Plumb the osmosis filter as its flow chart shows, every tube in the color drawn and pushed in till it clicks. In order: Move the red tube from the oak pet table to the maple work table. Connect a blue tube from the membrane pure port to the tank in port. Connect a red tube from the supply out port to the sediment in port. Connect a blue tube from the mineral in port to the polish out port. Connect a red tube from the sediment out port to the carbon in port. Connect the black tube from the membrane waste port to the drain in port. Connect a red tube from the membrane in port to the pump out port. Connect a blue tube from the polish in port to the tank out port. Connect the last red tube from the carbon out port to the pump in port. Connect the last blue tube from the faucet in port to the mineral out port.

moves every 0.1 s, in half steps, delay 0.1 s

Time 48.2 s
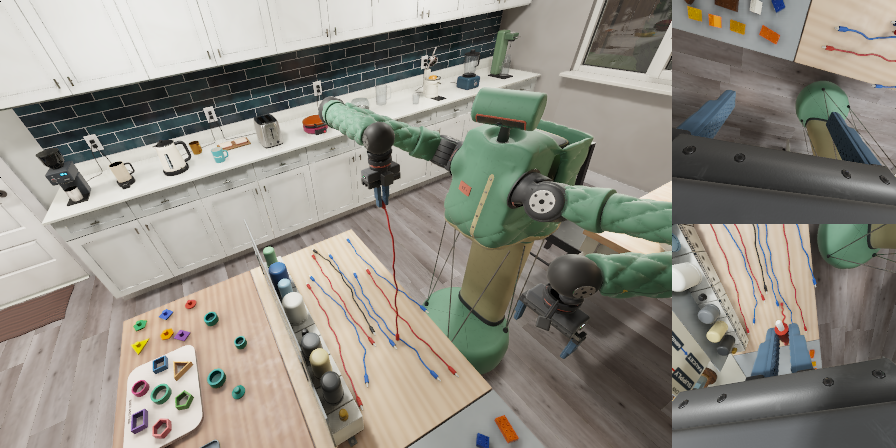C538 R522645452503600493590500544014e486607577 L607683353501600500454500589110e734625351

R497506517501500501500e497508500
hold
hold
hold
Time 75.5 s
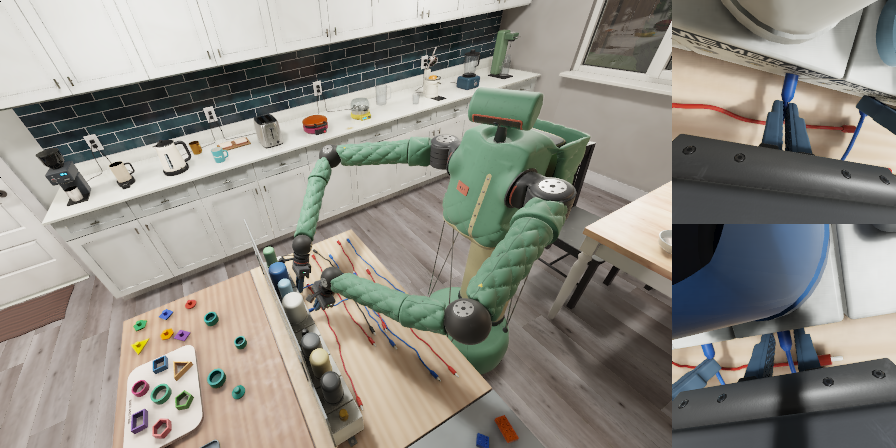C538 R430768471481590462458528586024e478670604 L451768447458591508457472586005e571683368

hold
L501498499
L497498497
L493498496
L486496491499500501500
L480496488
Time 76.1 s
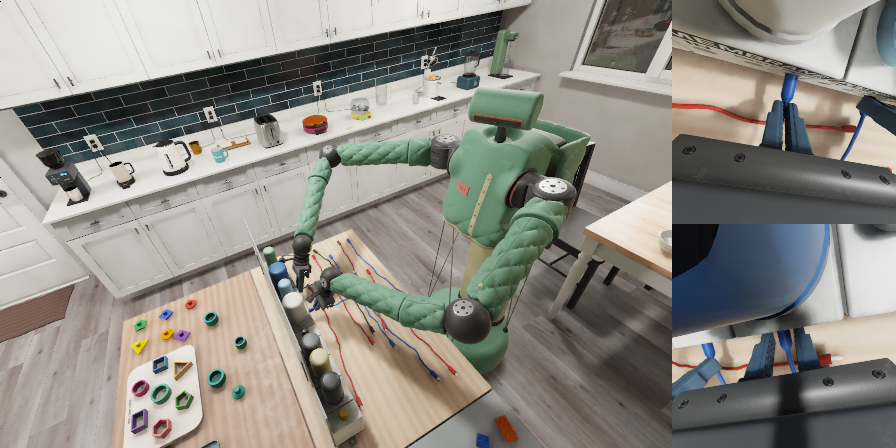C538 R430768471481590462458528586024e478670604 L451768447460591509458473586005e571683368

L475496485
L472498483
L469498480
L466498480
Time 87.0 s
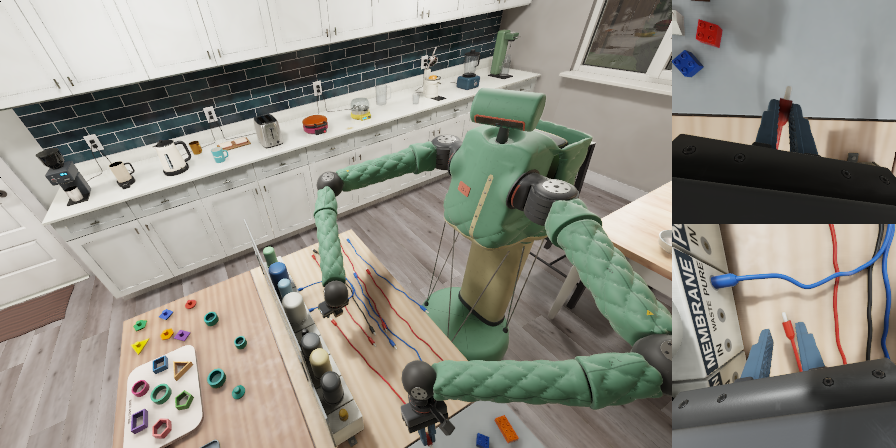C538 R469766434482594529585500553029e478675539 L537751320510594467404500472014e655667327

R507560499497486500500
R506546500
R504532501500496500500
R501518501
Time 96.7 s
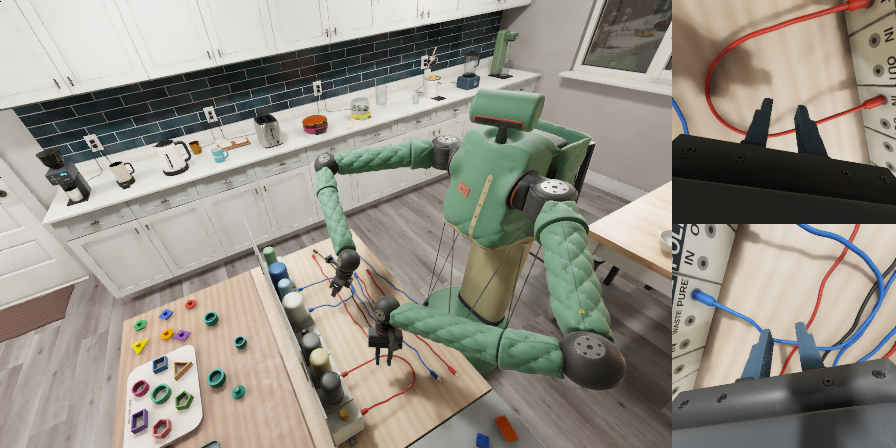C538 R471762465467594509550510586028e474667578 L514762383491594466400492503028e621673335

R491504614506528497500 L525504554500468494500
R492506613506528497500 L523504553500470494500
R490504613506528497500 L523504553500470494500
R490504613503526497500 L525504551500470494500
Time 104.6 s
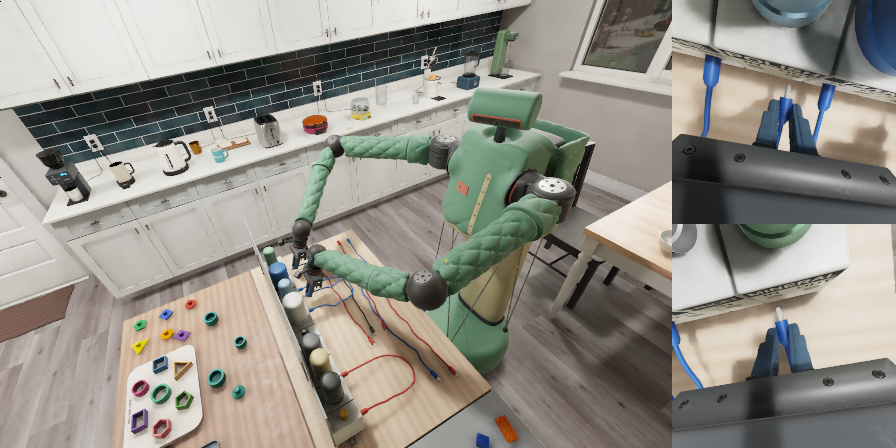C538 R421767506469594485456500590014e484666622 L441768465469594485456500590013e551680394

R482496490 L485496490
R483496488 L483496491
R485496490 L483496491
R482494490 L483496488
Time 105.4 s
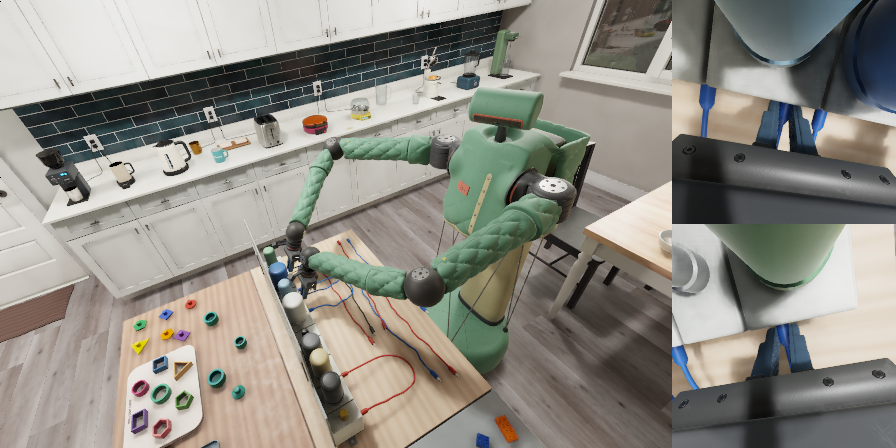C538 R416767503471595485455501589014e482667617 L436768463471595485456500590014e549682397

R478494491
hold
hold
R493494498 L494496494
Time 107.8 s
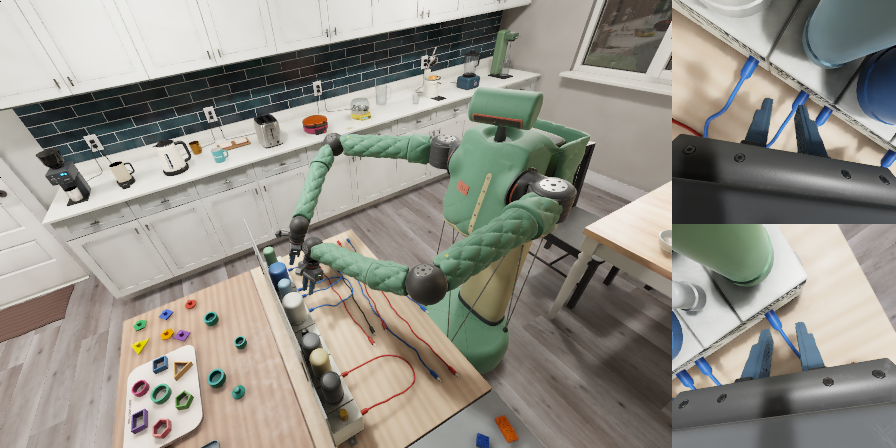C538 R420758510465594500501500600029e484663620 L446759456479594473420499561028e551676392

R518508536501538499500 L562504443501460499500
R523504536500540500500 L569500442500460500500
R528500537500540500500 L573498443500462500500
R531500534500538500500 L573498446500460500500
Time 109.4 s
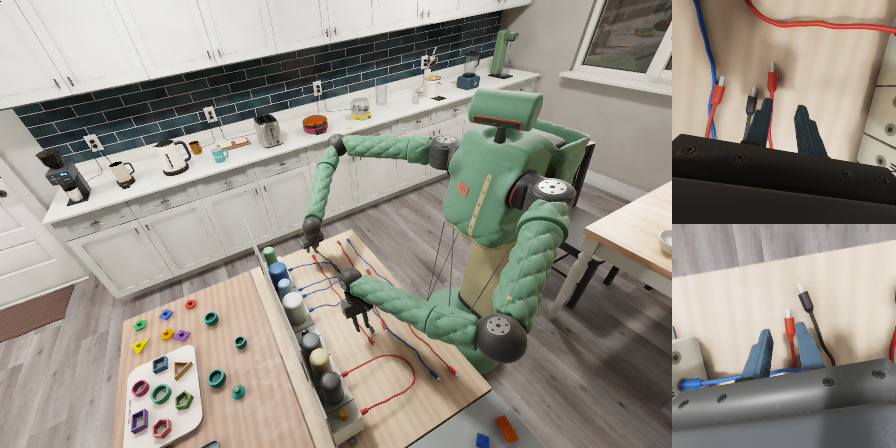C538 R442765533483594529587500549029e488668630 L502764414514594469410500457028e589683352

R507498502 L534504478500482500500
L517500489
hold
hold
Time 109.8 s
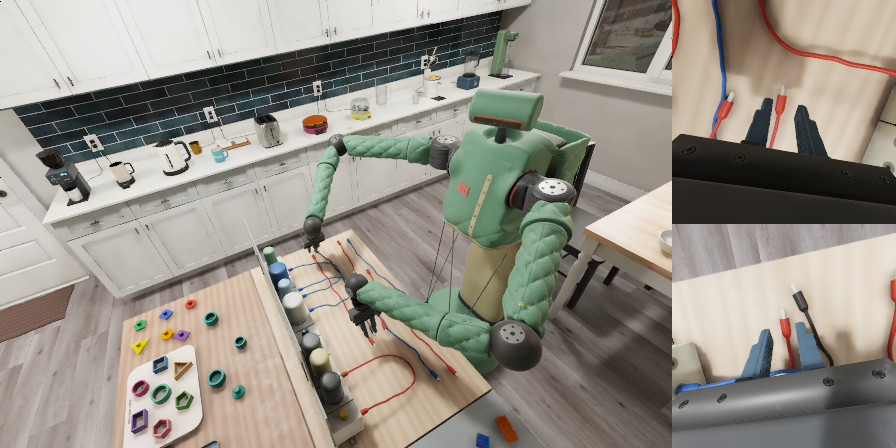C538 R442765533484594530588500548029e488669630 L506765411517594471414500450028e593684350

hold
R503496500
R503502500500502500500 L503504500500498500500
R503514500 L503514500
R501530499501504501500 L503530500
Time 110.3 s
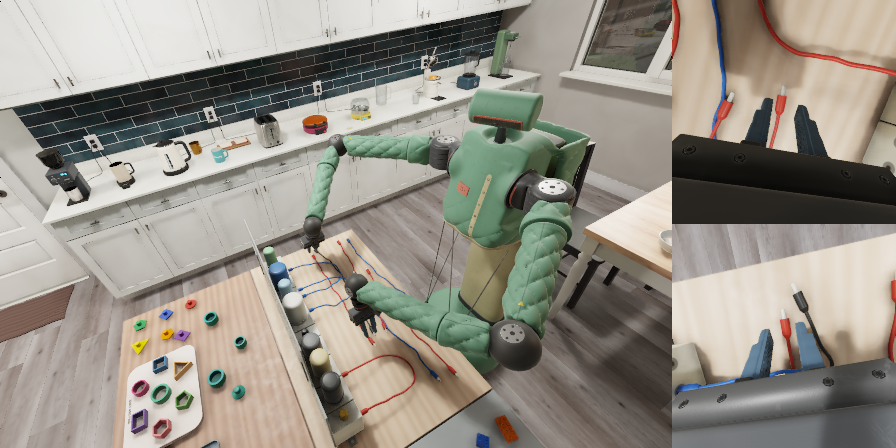C538 R442766533484594530588500547029e488669630 L506766411517594471414500449028e593685350

R501542499501504501500e486516469 L503544500500498500500
R501544499500504500500e488520470 L503548500
R503538500 L504540501500498500500
R504530501 L503528500
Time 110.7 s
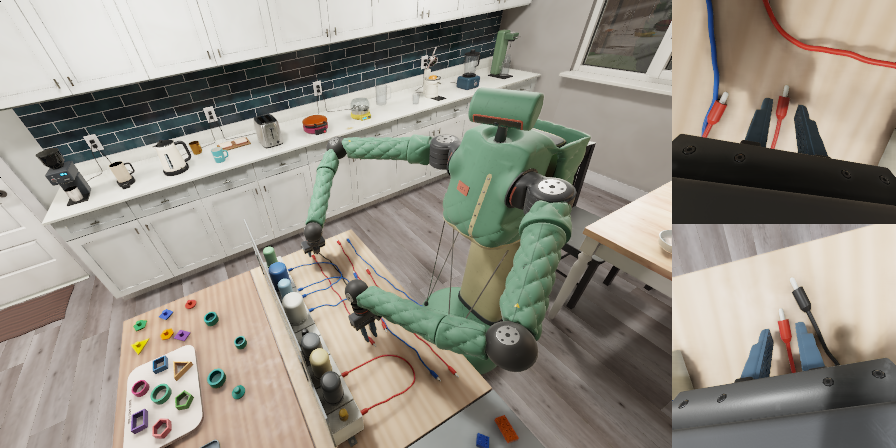C538 R442775533485594531589500545029e487673627 L506775411518594471415500448028e592689352

R503514500 L503516500
R503506500 L503508500
hold
hold
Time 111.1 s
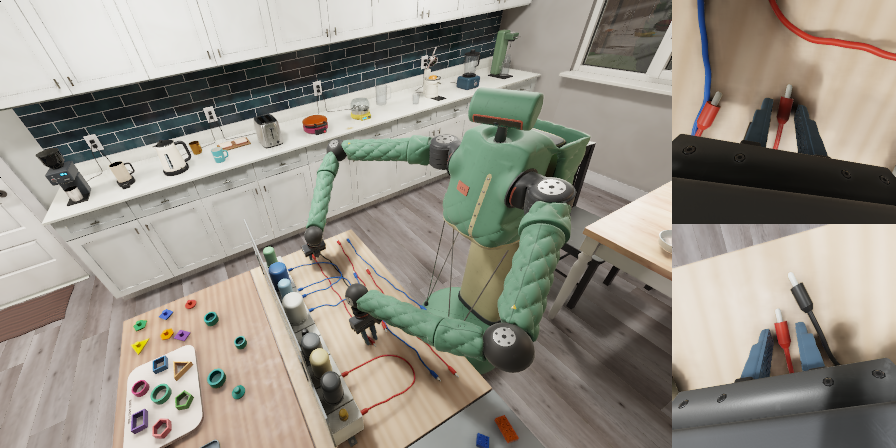C538 R442779533485594531589500545029e486674626 L506779411518594471415500448028e592690352

R501498499500500500472 L503498500500500500472
hold
hold
hold
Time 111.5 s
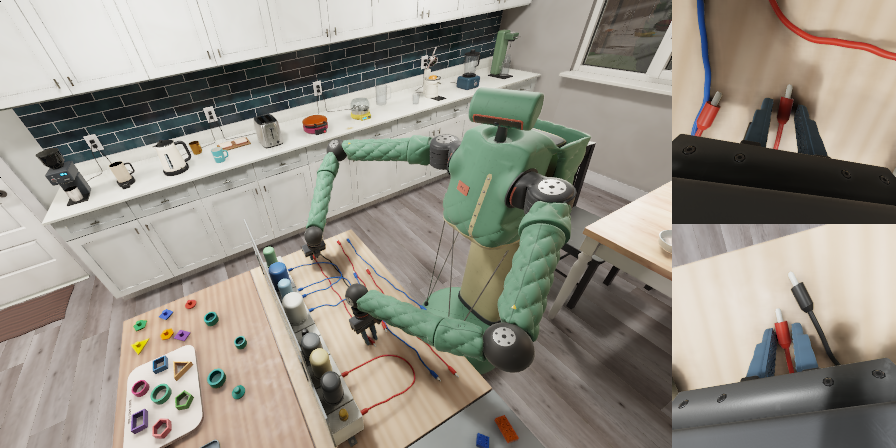C538 R442779533485594530589500545014e486674626 L506779411518594471415500448014e592690352

hold
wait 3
R504490499500496500500 L501490499501504501500
R506482500497492500500 L501482499503508503500
R507468499494486500500 L503470497503516506500
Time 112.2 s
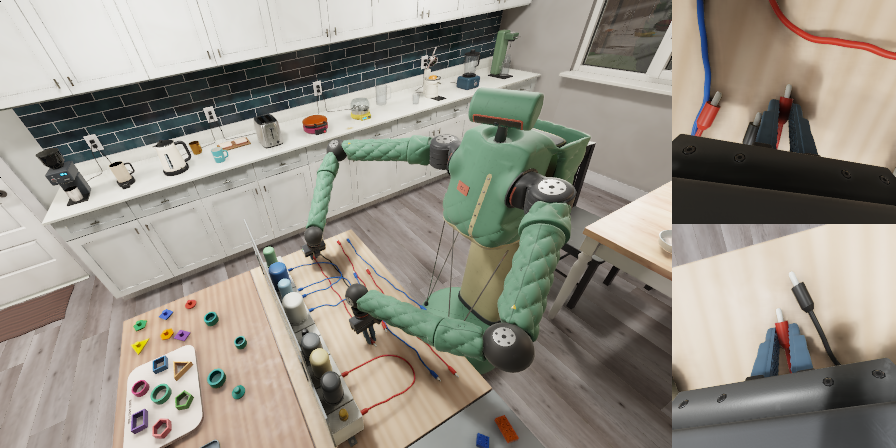C538 R442778533484594529588500548014e487673627 L506778411517594471413500450013e593689352

R513458499492480500500 L504462496504522507500
R533452496492478500500 L502458490506524509500
R555450494490476498500 L500458480507526507500
R578450491490476498500 L499464473507526507500
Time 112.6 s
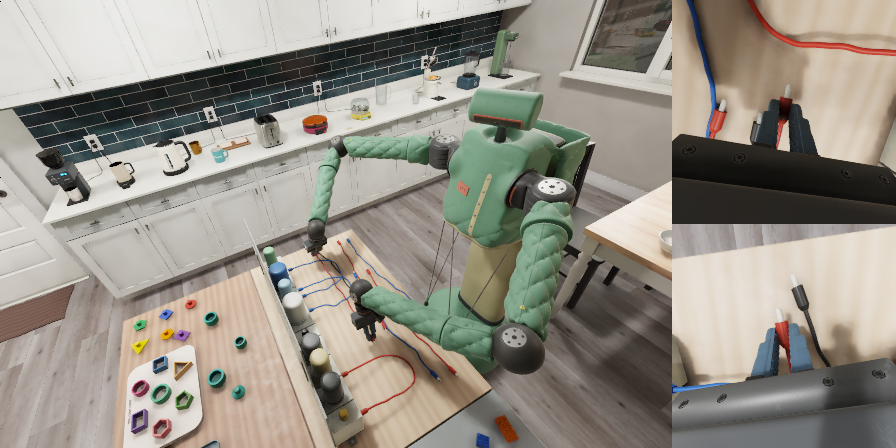C538 R447770532481596522581503559014e491670635 L506771410508596472407497463013e598684347

R592450489490476498500e518484533 L498466469506526506500
R595454478490476498500 L496466465504528507500
R587462466492476497500 L498468463507526507500
R575476442494476497500 L499470465507526507500
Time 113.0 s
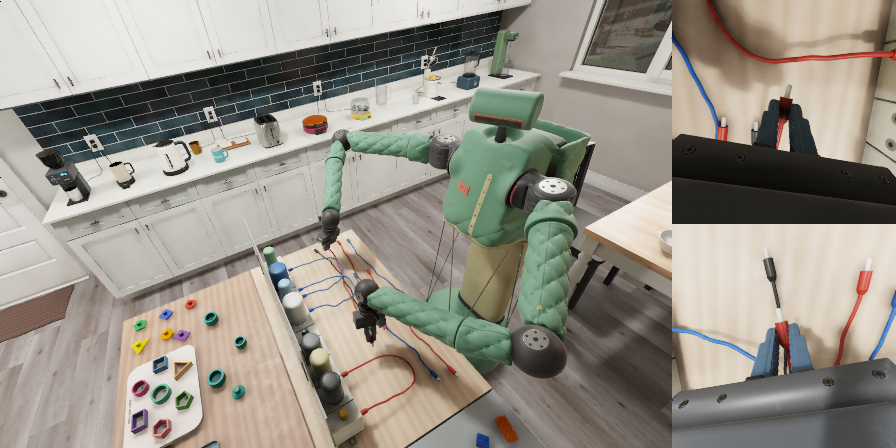C538 R465761529478597511569507572014e494667641 L505764403498597475402493482013e606680342

R562484420493476498500e468504444 L499468465506528506500
R554494403493476498500e458504421 L496470465506528506500
R550498399493476498500e456504414 L498476463506526506500
R551496395493474498500 L498484460504526504500
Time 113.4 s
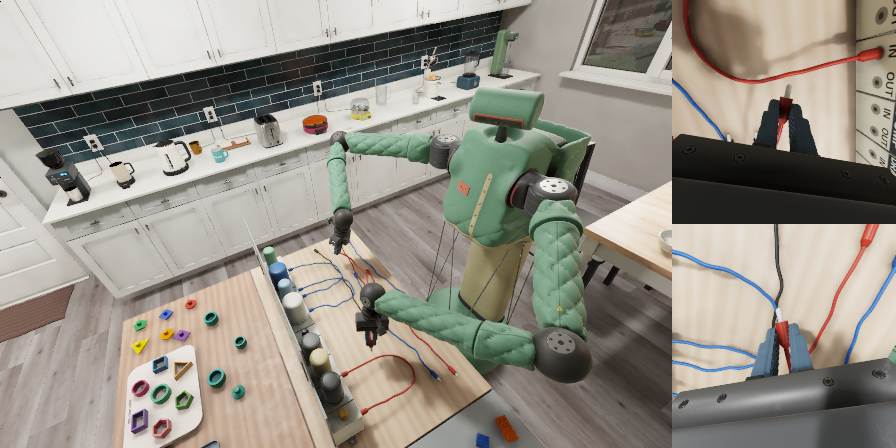C538 R477759512478598503556510582014e487668629 L504758396489598481401489502013e615676338

R551494398493474498500 L499490459501526504500
R550496396493476498500 L499498456500526506500
R541496396494476500500e465508403 L499502456500526506500
R529492394494476500500e469504402 L498504455500526506500
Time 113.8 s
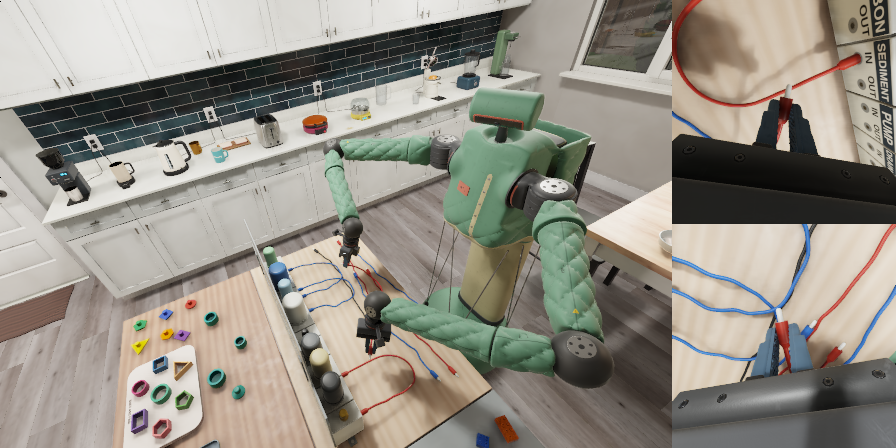C538 R487758490480598495540513591014e480669610 L503757387482597484403486521013e622676335

R515488391494476500500e473502401 L497502456498526507500
R503488388494476503500 L497502456498526507500
R498492391494476506500 L498504458500526506500
R496496390494476506500 L497502456500526506500
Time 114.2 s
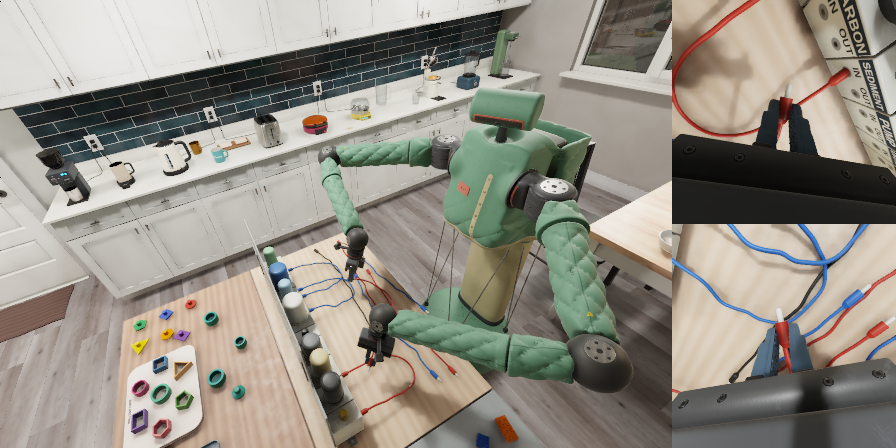C538 R490757467480597488523517596014e475669590 L502759377475596488410482539013e629675333

R493500392494476506500 L498502458500526506500
R493502390494476506500e493510401 L496502459500526506500
R493502392494478506500e498508400 L496502459500526506500
R492502391493478507500 L496502459500526506500
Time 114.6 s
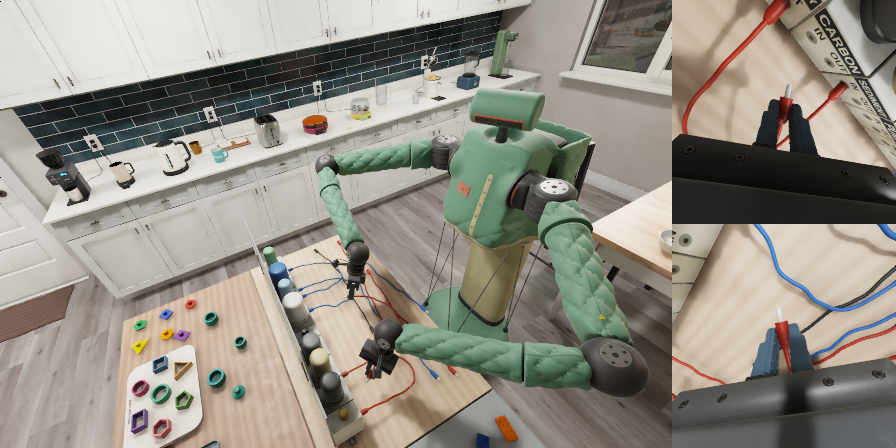C538 R488758443479596481506520598014e474670570 L501760367470595493419478555013e635675331

R492502391493478507500 L496502462501526507500
R492502391493476507500 L492504469501526507500
R495504391494476506500 L490508481501526507500
R493504392494478506500 L487512493498524507500e487510504
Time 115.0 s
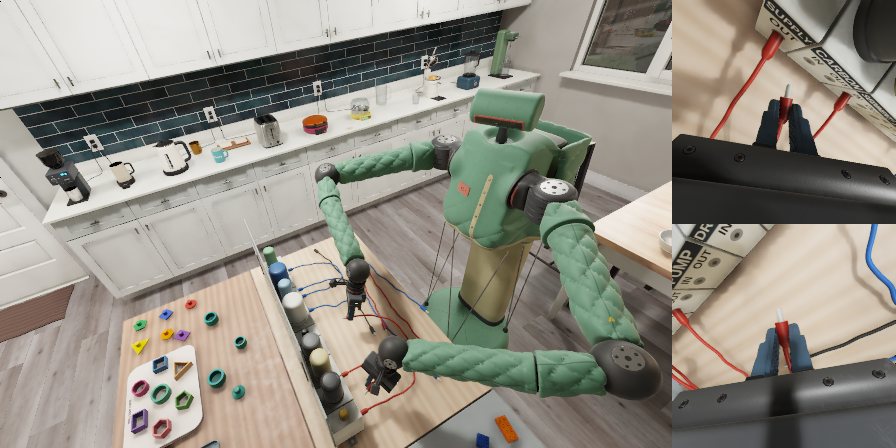C538 R486759416479594473486524596014e475673551 L500762359464593501435474571013e639677330

R492504394494478506500 L486516500498524510500
R490506398491478506500 L484518504497524511500
R490514409491478506500 L486518503498522510500
R487522432491478506500 L487512504500520508500
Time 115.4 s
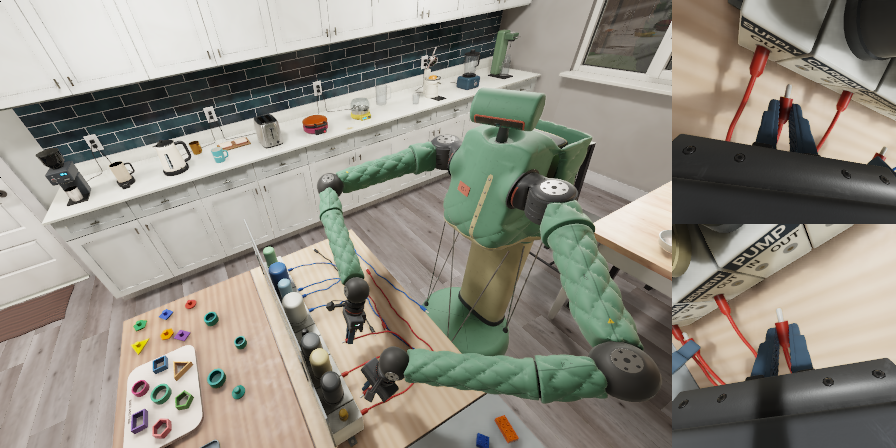C538 R484762394481592466470528591014e479676535 L496766359458591507450471581013e639679331

R484530452491480506500 L490508504500516508500
R483528474493486504500 L494504503500510506500
R489520488494490503500 L497500503
R494508497 L500496503500502500500
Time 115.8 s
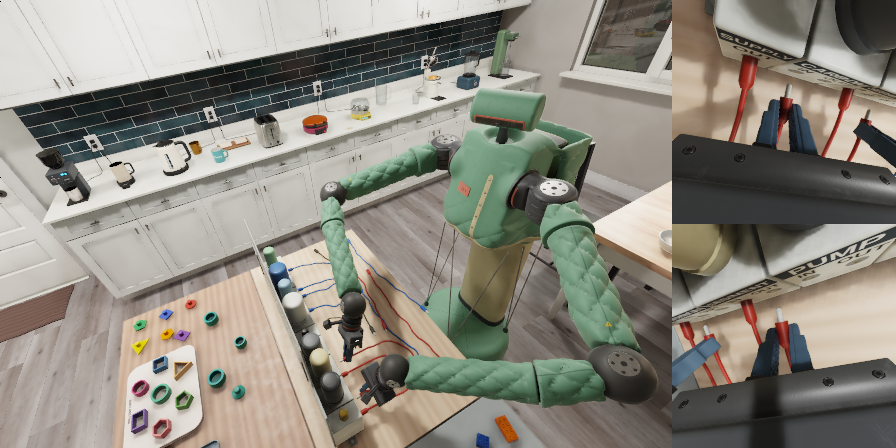C538 R482767387482590460460530586014e481681530 L495768358455589510458469585013e639681331

L501496504
hold
hold
hold
hold
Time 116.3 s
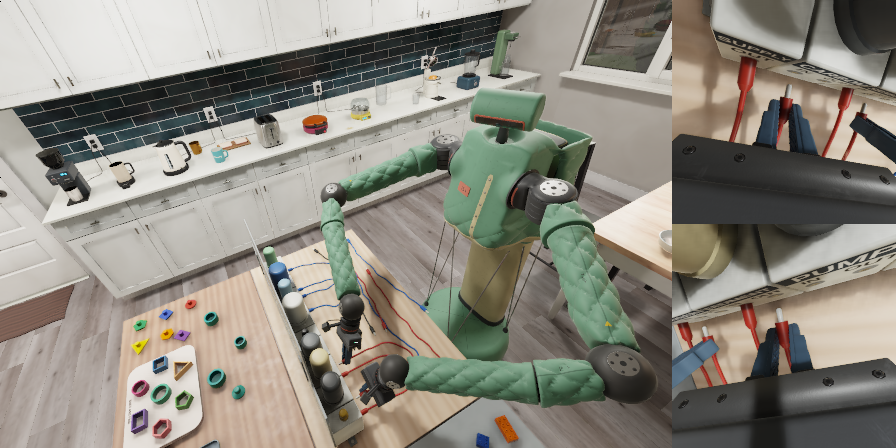C538 R481768386483590459458531585014e481682530 L495768359456589511458469585013e639681331

R501498504 L500496506
R500498506 L500496508
hold
R501496504
hold
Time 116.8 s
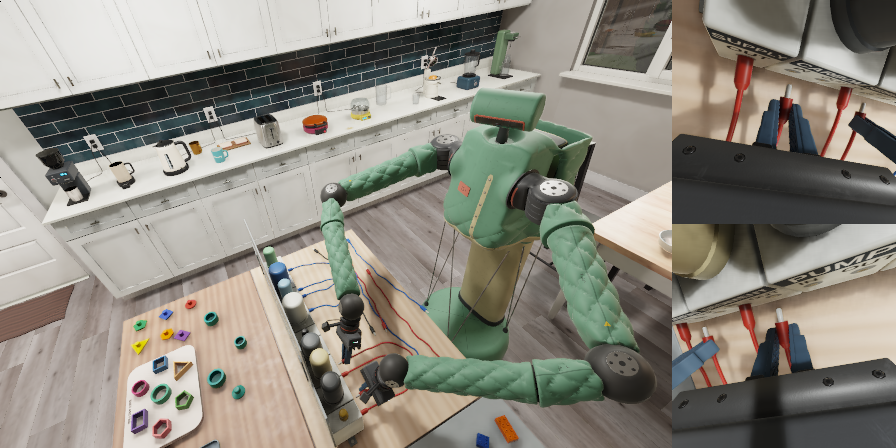C538 R481768387483590459458531585014e481682531 L495768359456589511458469585013e638681331

hold
R497496500 L497496500
R493496498 L493496498
R489496494 L487496496
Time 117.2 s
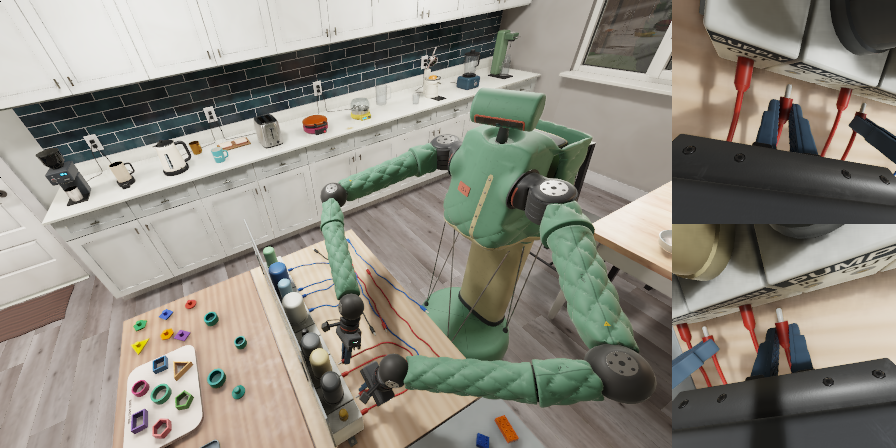C538 R480768386483590459458531585014e481682531 L493768359456589511458469585013e638681331

R485496493 L485496493
R482496493 L482494493
R482496493 L482496493
R482496493 L480496494
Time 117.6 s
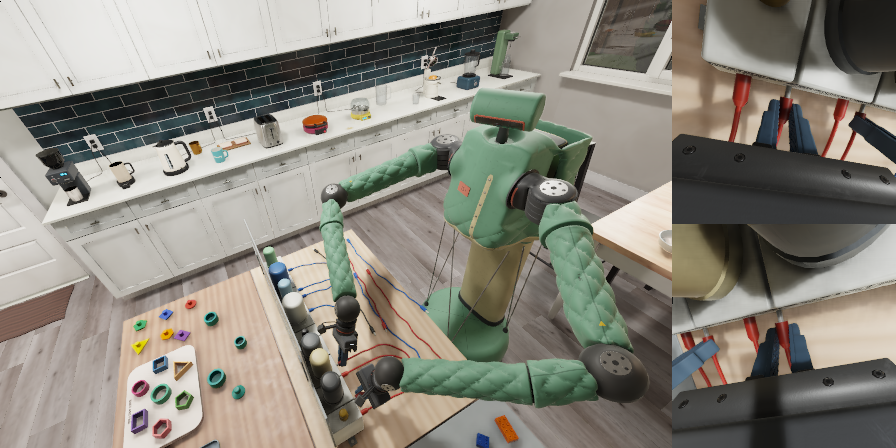C538 R476768384483590459458531585014e481682529 L489768357456589511458469585013e635681332

R480496494 L482496493
R482496495 L482496493
R477496494 L480496491
R475496491 L476496490
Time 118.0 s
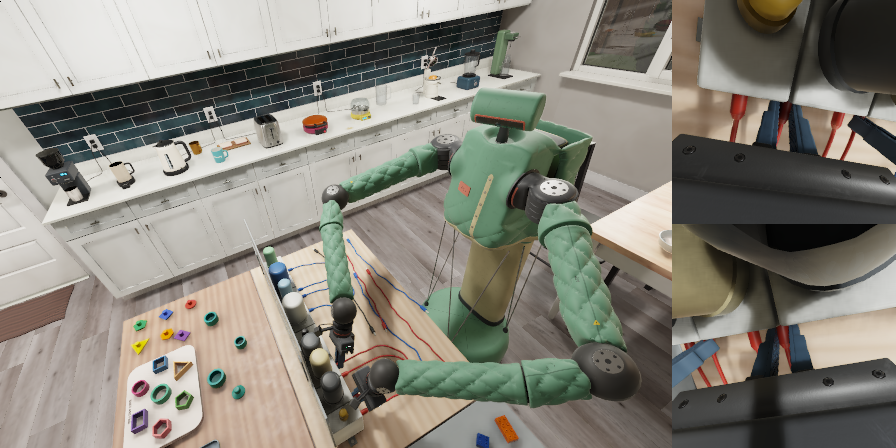C538 R475768383484590460458531585014e482683527 L488768356457590512458469585013e632682333

R475496491 L475496488
L475496488
hold
hold
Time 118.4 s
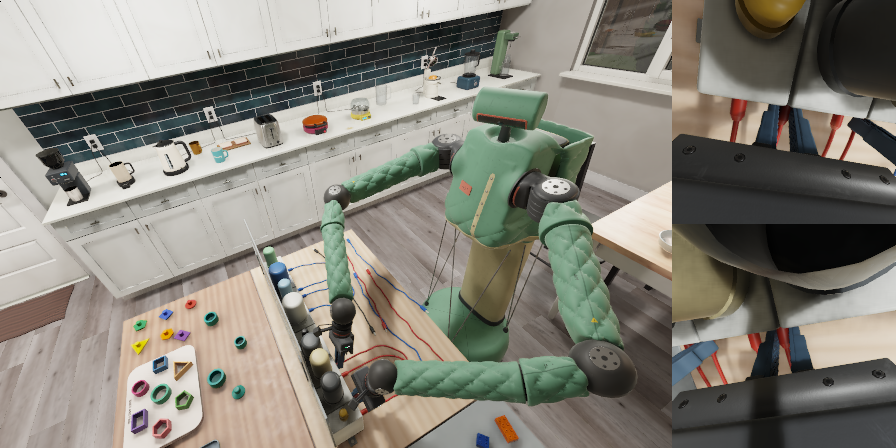C538 R475768383485591460458530586014e483683526 L488768356459590512458469585014e630683333

hold
R490496498 L493498498
R506496506e499494499 L504498504e509496497
L507498504
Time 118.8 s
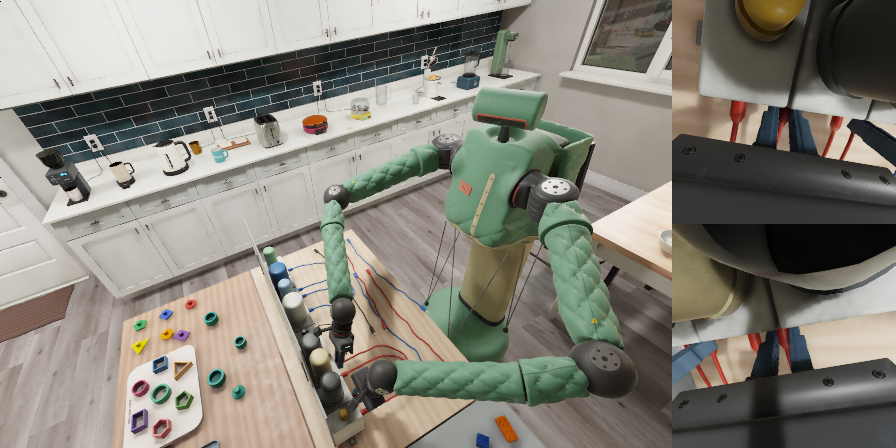C538 R475768383484590459458531585014e482682527 L487768356457589511458469585013e631682333

R501496504 L503498503
hold
hold
hold
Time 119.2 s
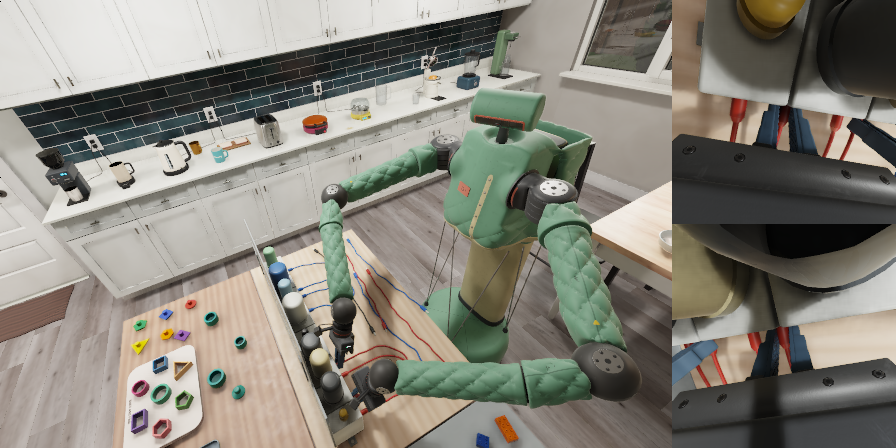C538 R475768383483590459458531585014e482681527 L487768356456589511458469585013e632681332

L500498503
hold
hold
hold
hold
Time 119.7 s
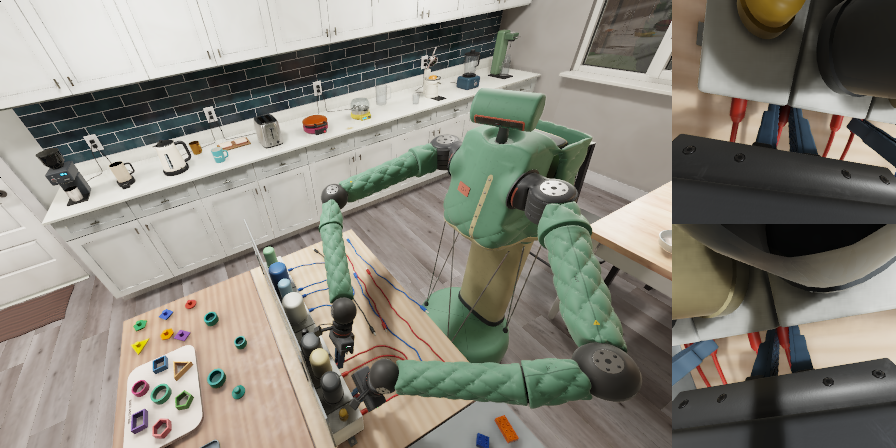C538 R475768383483590459458531585014e482681528 L487768356456589511458469585013e632681332

R501496504499502501510 L500498503499500499510
hold
hold
R501496504501500501500
R501492504501502501477 L503492503500498500477
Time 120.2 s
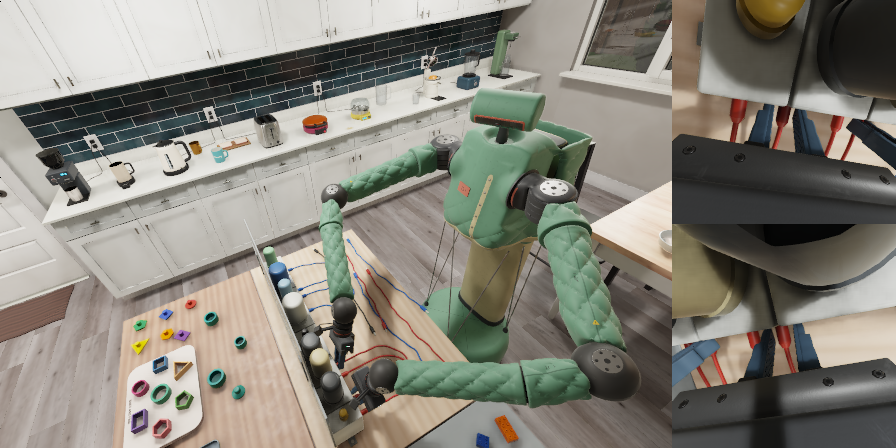C538 R475768383483590459458531585024e482681528 L487768356456589510458469585023e632681333

R503486506501506501500 L506486500500494500500
R504476510501510501500 L510476499497488500500
R504462518504516501500 L514460495496480499500
R504446530504522501515 L520444495494472497514
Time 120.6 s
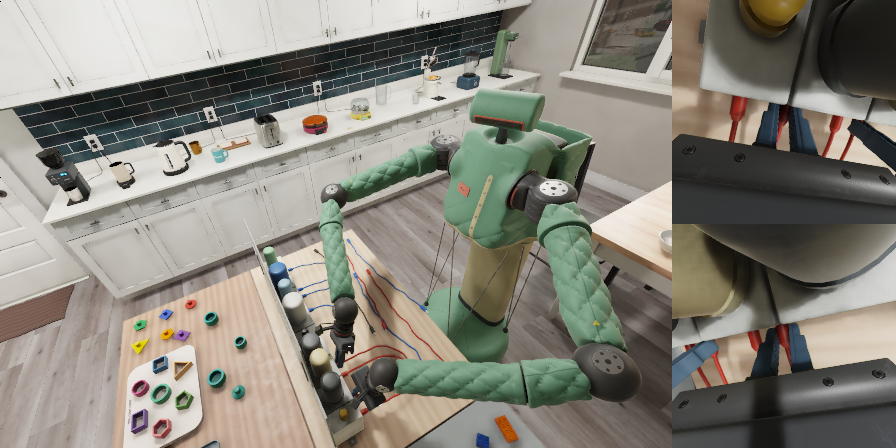C538 R475768383480590461462530587014e481679527 L487768356456590508454470584014e633680332

R502432545506526503500 L527430496494468497500
R497436566506528503500 L528438512494466497500
R491472583504526501500 L518476536493468496500
R476502596506524500500 L508502543494470494500
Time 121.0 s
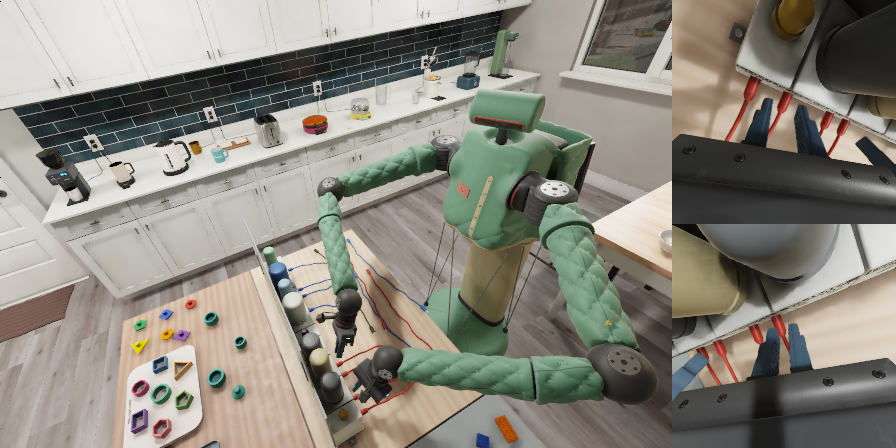C538 R475757393473591468477526594029e479672535 L493757357457590495437474573028e635675331

R471512600507524499500 L505514545497470494500
R474512606507524502500 L509512550497470494500
R480504611507522502500 L515506553496472496500
R484498616506522500500 L517498558496474496500
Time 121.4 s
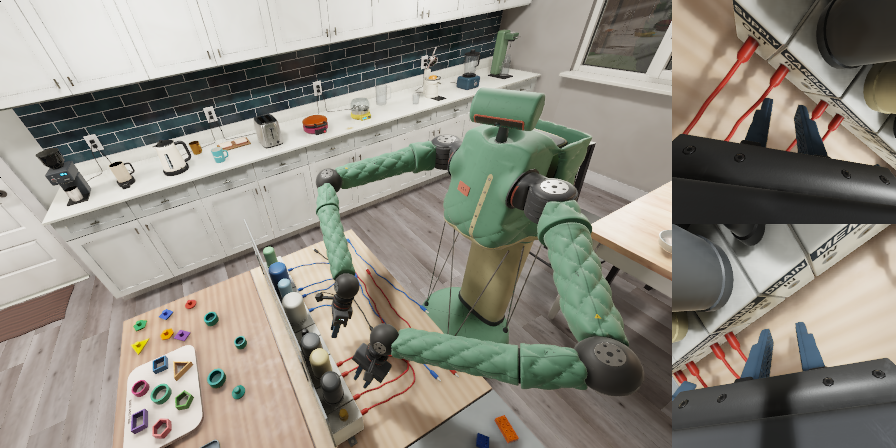C538 R469760415467592477493522597029e475671550 L494759366463592484422479558028e629676333

R482496620506522500500e492494575 L519498560496472496500
R480500617506522500500 L513500557497472494500
R475504616507522499500 L512504558497472494500
R477508614507522499500 L512506555497470494500e443510522
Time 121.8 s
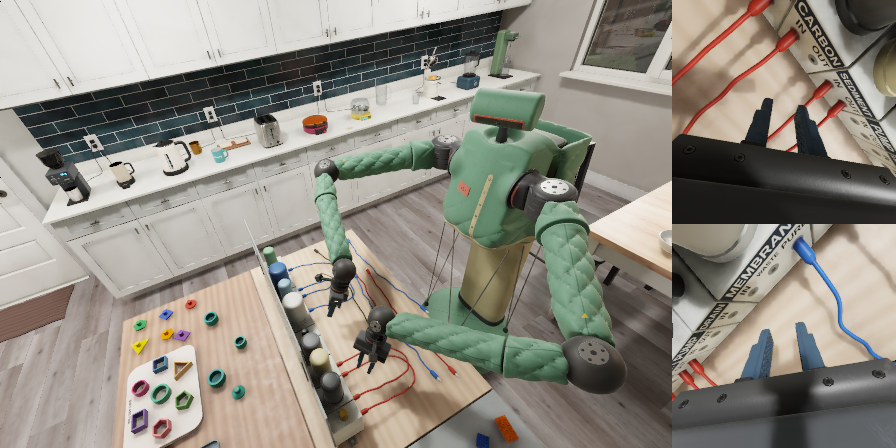C538 R465759439464592486509518598029e474669569 L497760378471592475411483542028e621678335

R480504611506522500500 L513504554497472494500
R480502614506524500500 L515502555499472493500
R480500617506524497500e507500574 L516502557499472493500
R481502613506522497500e509494569 L513502557499472493500
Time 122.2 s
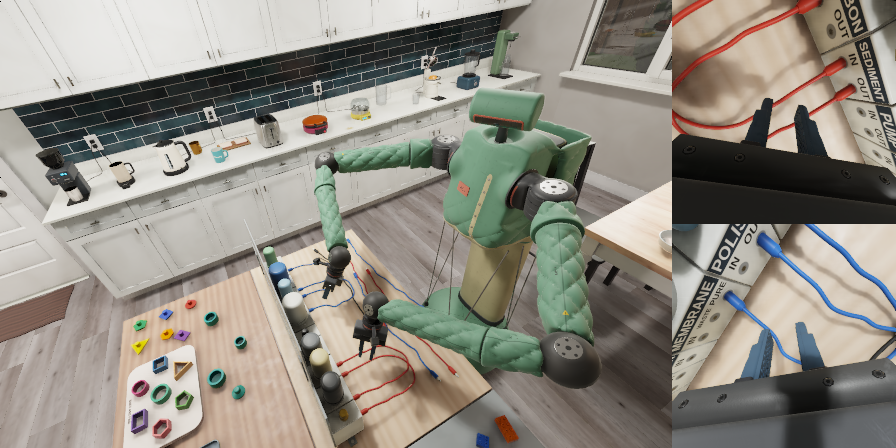C538 R460761462463593496525514596029e475668587 L500761389481593469403487522028e612679339

R478502616506522497500 L513502557499472493500
R478502613506522497500 L513504557500472494500
R478502616507522499500 L515504555500472494500
R481502613507522499500 L515504553500472494500
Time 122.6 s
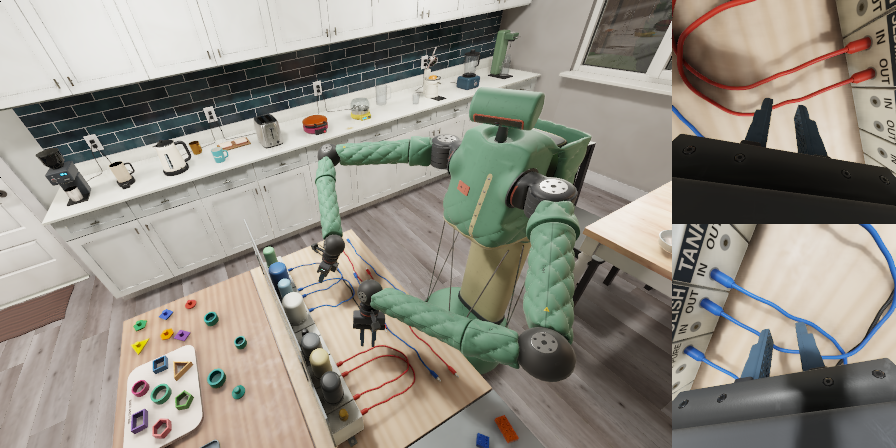C538 R455762489466594506542509590029e478667605 L503763402493594466400492500028e603682344

R480502614506524497500 L515504555500472494500
R480502611506522497500e523502567 L516504554500472494500
R480504611504522499500e524498563 L515504555500472494500
R481502610504522499500 L513504551501472496500
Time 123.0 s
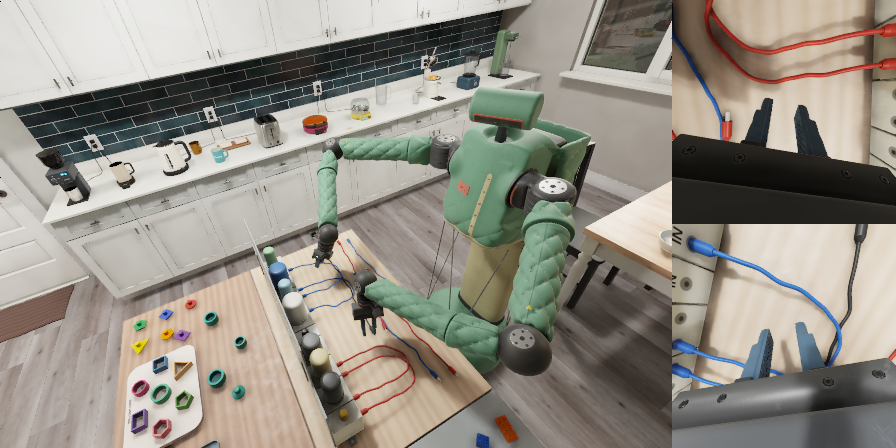C538 R450763513469594515556506582029e484666622 L505764414504594465402497479028e595686350

R483504609506522497500 L515504547501474496500
R483504606506522497500 L512502538501478496500
R481502602504520496500 L509500527501486496500
R483500589504518496500 L505500514501492499500
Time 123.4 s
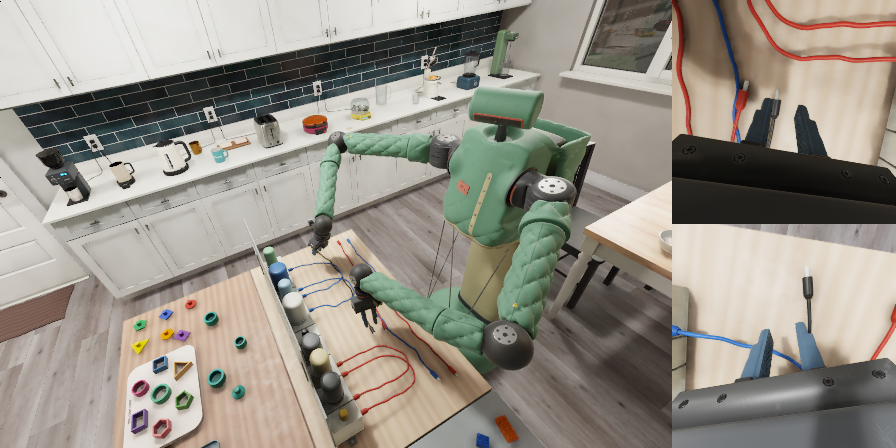C538 R446765536474594522569502573029e492666637 L507765423512594468407500464028e590690354

R489500563503512497500e514498523 Le490508507
R497498534503506500500
hold
R501494501500502500500 L503496500
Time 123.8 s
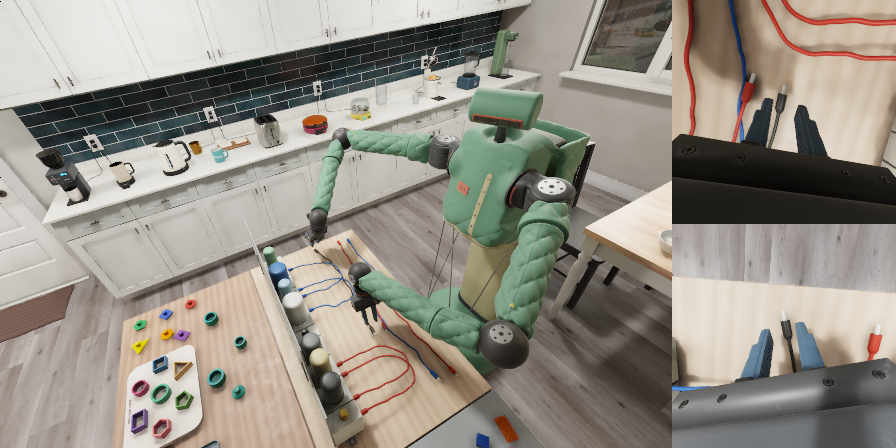C538 R444765545477594525573500569029e495666642 L507765423513594468407500462028e590690354

hold
hold
hold
R504496499
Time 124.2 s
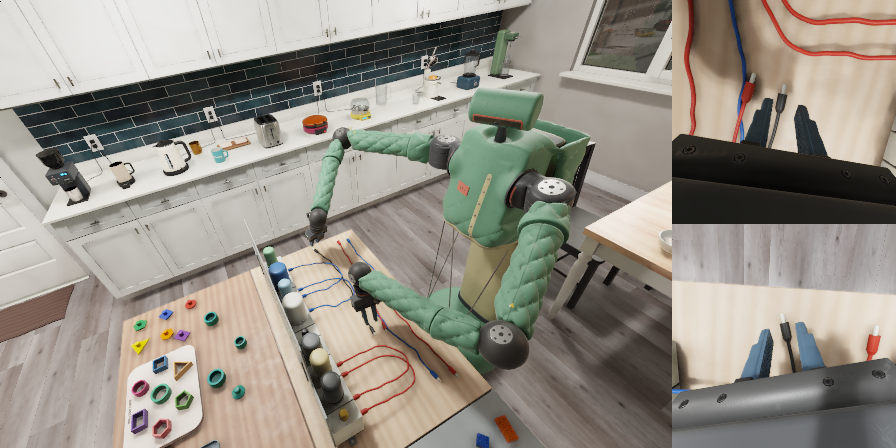C538 R444765545477594525573500568029e495666643 L507765424513594468407500463028e589690354

R504496496 L504498496
R504496496
L504498496
hold
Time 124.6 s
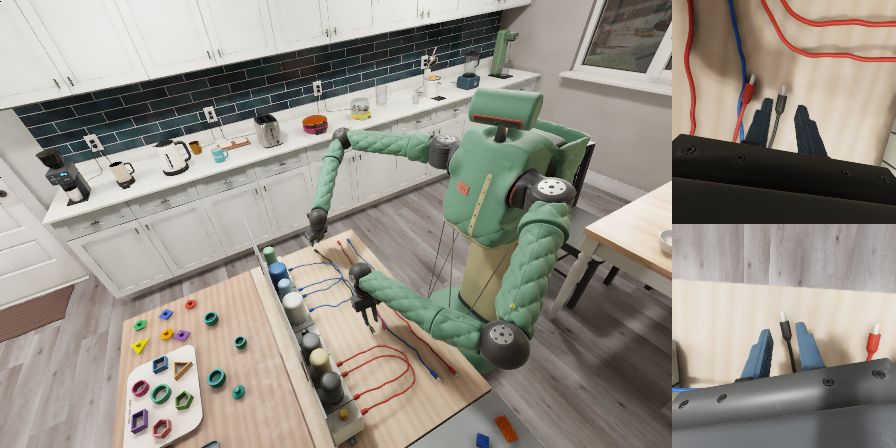C538 R444765545477594525573500568029e495666642 L508765423513594468407500463028e590690353

hold
R503508497 L501510501
R504522496500498500500 L501522501
R504538496 L503540500
